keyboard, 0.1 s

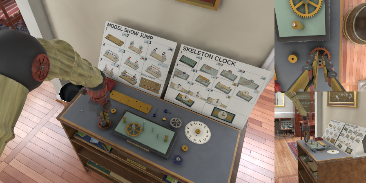R -146 842 523, 0 100 1, -46 1 -89, 11. Base. Camera 895, 1 77 64, 100 -1 0

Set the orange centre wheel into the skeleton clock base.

> x4
